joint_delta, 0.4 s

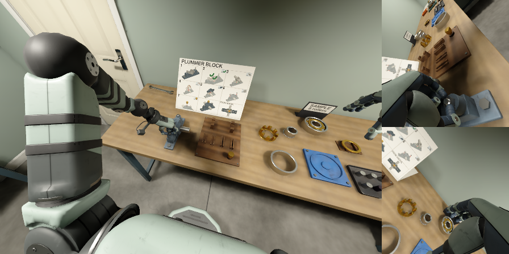R joints 169 58 47 103 80 -19 -52, 448 -357 343, 0 0 -100, 100 0 0, 81, tips 13 -10 103, 18 89 104, 3 90 105, -11 90 102. L joints 136 13 -19 110 -45 -19 -73, 455 211 76, -1 -1 -100, -36 93 -1, 6, tips 15 -27 91, 15 -53 92, 5 -37 63, -8 -34 56. Torso joints 720. Base. Head 14 52. Camera 127 17 597, 60 15 -79, 25 -97 0

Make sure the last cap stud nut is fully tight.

R499499500500500500501500 L477503506448476432463497t500499498i501505498m500500497r500500498
